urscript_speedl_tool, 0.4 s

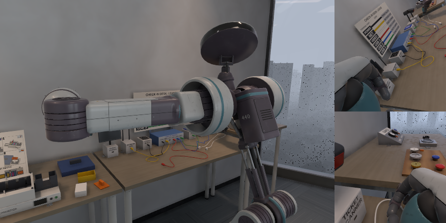R 528 590 2036, -26 84 48, 86 -3 51, 0, tips 24 49 131, 30 64 134, 9 55 84. L -407 339 1128, 0 98 18, -31 17 -94, 9, tips 24 -38 133, 26 -80 135, 9 -54 93. Base. Camera 1425, 0 18 98, 100 0 0

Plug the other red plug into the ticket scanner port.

speedl(in_tool([0.040, -0.056, -0.108, 0.00, 0.00, 0.00]), a=5) # right
rq_move(231) # right
set_thumb([-0.003, -0.052, 0.014]) # right
set_index([-0.007, 0.058, 0.014]) # right
set_middle([0.000, -0.002, 0.024]) # right
speedl(in_tool([0.000, 0.000, 0.000, 0.00, 0.00, 0.00]), a=5) # left
rq_move(236) # left
set_thumb([0.000, 0.000, 0.000]) # left
set_index([0.000, 0.000, 0.000]) # left
set_middle([0.000, 0.000, 0.000]) # left
set_base([0.000, 0.000, 0.000])
